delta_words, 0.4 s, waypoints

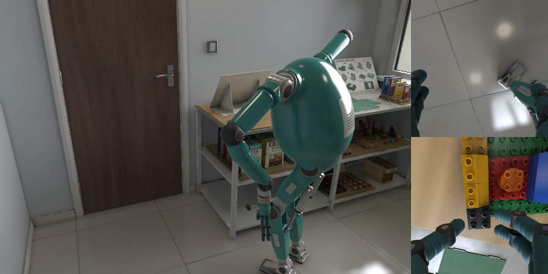R 730 630 2179, -3 100 3, -67 -4 74, 37, tips 0 -27 145, 12 27 146, -12 26 146. L 261 959 1242, 0 100 1, -8 -1 100, 126, tips 0 75 145, 12 -74 147, -12 -74 147. Base. Camera 1480, 0 38 93, 100 0 0

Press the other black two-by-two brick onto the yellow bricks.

R left 11 up 148 away 42 tipnear 1 cw 1 tipright 2 open 8t500496501i500504500m500504500 L right 0 B500500500
